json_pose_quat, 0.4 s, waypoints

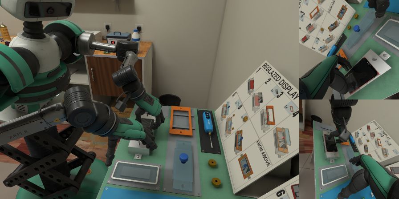R 484 -280 121, 1 0 -100, 70 72 1, 96, tips 15 -12 123, 21 106 124, 4 106 125, -13 107 122, -28 104 102. L 502 -65 57, -19 29 -94, -98 0 20, 42, tips 15 -18 124, 24 -76 125, 6 -76 125, -10 -40 66, -21 -39 60. Base. Camera 595 -656 513, -12 85 -51, 99 15 1
{"right": {"position": [0.484, -0.280, 0.121], "rotation": [0.004, 0.376, 0.927, 0.004], "gripper": 0.096, "thumb": [0.015, -0.012, 0.123], "index": [0.021, 0.106, 0.124], "middle": [0.004, 0.106, 0.125], "ring": [-0.013, 0.107, 0.122], "little": [-0.028, 0.104, 0.102]}, "left": {"position": [0.502, -0.065, 0.057], "rotation": [0.032, -0.686, 0.707, 0.172], "gripper": 0.042, "thumb": [0.015, -0.018, 0.124], "index": [0.024, -0.076, 0.125], "middle": [0.006, -0.076, 0.125], "ring": [-0.010, -0.040, 0.066], "little": [-0.021, -0.039, 0.060]}, "base": [0.000, 0.000, 0.000]}

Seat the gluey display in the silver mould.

{"left": {"position": [0.501, -0.064, 0.054], "thumb": [0.015, -0.019, 0.124], "index": [0.024, -0.075, 0.126], "little": [-0.021, -0.038, 0.059]}}
